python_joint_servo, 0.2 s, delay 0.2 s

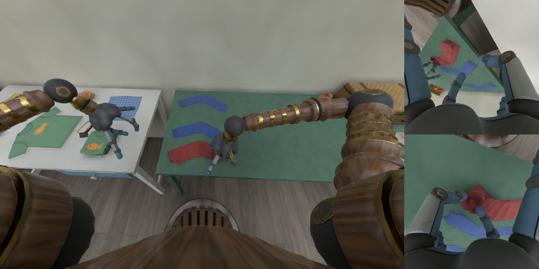R joints 45 85 -114 137 64 -73 39, 442 -102 848, 5 8 -100, 53 84 9, 36, tips 0 -28 178, 146 0 158, 0 28 179, -145 0 158. L joints 90 88 -95 125 106 -71 -54, 497 367 989, 4 -43 -90, -8 90 -43, 51, tips 0 35 179, 146 0 157, 0 -35 179, -146 0 158. Torso joints 315. Base. Head 0 56. Camera 106 2 1547, 56 0 -83, 1 -100 0
right.servo_j([0.779, 1.481, -1.996, 2.383, 1.125, -1.279, 0.678])
right.gripper.move(0.036)
right.move_thumb(0.000, -0.028, 0.178)
right.move_index(0.146, 0.000, 0.158)
right.move_middle(0.000, 0.028, 0.179)
right.move_ring(-0.145, 0.000, 0.158)
left.servo_j([1.575, 1.534, -1.665, 2.175, 1.846, -1.235, -0.949])
left.gripper.move(0.051)
left.move_thumb(0.000, 0.035, 0.179)
left.move_index(0.146, 0.000, 0.157)
left.move_middle(0.000, -0.035, 0.179)
left.move_ring(-0.146, 0.000, 0.158)
torso.move(0.315)
base.move(0.000, 0.000, 0.000)
head.move(0.005, 0.979)

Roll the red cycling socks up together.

right.servo_j([0.778, 1.448, -2.039, 2.358, 1.075, -1.267, 0.674])
right.move_ring(-0.146, 0.000, 0.158)
left.move_thumb(0.000, 0.036, 0.179)
left.move_index(0.146, 0.000, 0.158)
left.move_middle(0.000, -0.035, 0.178)
